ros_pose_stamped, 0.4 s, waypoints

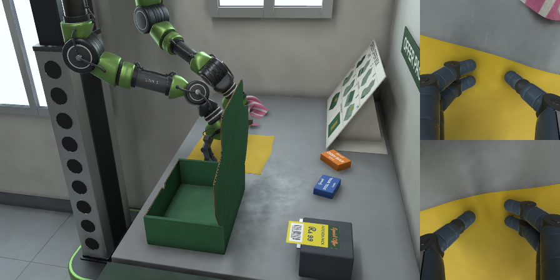R 444 -158 17, 0 0 -100, -98 18 0, 36, tips 0 -27 145, 12 26 146, -12 26 147. L 448 53 17, 0 0 -100, 99 13 0, 36, tips 0 27 145, 12 -26 147, -12 -26 147. Base. Camera 742 -1300 724, -24 85 -47, 97 25 -5
right_pose: {position: {x: 0.4440, y: -0.1582, z: 0.0174}, orientation: {x: 0.641, y: -0.768, z: 0.002, w: 0.000}}
right_gripper: {position: 0.0362}
right_thumb: {thumb_x: 0.0000, thumb_y: -0.0274, thumb_z: 0.1455}
right_index: {index_x: 0.0115, index_y: 0.0259, index_z: 0.1465}
right_middle: {middle_x: -0.0115, middle_y: 0.0259, middle_z: 0.1466}
left_pose: {position: {x: 0.4482, y: 0.0534, z: 0.0174}, orientation: {x: -0.659, y: -0.752, z: -0.001, w: 0.000}}
left_gripper: {position: 0.0357}
left_thumb: {thumb_x: 0.0000, thumb_y: 0.0272, thumb_z: 0.1453}
left_index: {index_x: 0.0115, index_y: -0.0256, index_z: 0.1466}
left_middle: {middle_x: -0.0115, middle_y: -0.0256, middle_z: 0.1466}
base: {forward: 0.0000, left: 0.0000, turn_left: 0.000}

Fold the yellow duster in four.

right_pose: {position: {x: 0.4438, y: -0.1583, z: 0.0149}, orientation: {x: 0.641, y: -0.768, z: 0.001, w: 0.000}}
right_gripper: {position: 0.0295}
right_thumb: {thumb_x: 0.0000, thumb_y: -0.0219, thumb_z: 0.1454}
right_index: {index_x: 0.0115, index_y: 0.0210, index_z: 0.1464}
right_middle: {middle_x: -0.0115, middle_y: 0.0210, middle_z: 0.1465}
left_pose: {position: {x: 0.4481, y: 0.0534, z: 0.0150}, orientation: {x: -0.659, y: -0.753, z: -0.001, w: 0.000}}
left_gripper: {position: 0.0313}
left_thumb: {thumb_x: 0.0000, thumb_y: 0.0230, thumb_z: 0.1452}
left_index: {index_x: 0.0115, index_y: -0.0220, index_z: 0.1463}
left_middle: {middle_x: -0.0115, middle_y: -0.0220, middle_z: 0.1464}
base: {forward: 0.0001, left: 0.0001, turn_left: 0.000}
